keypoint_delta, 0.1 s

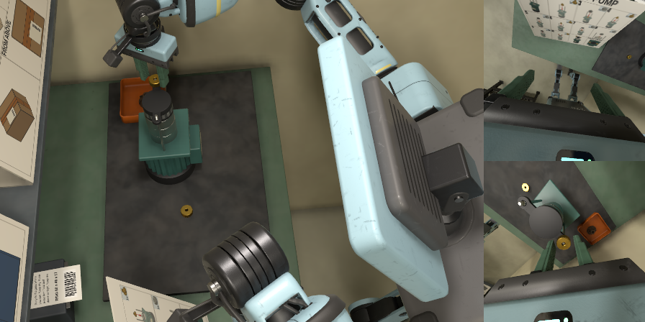R -218 1068 901, 0 100 0, -90 0 43, 35. L -21 877 302, 0 100 0, -22 0 98, 110. Base. Camera 1337, -3 84 54, 100 4 0

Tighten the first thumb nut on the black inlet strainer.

R502502500504500527494500472 L500500500 B500500500
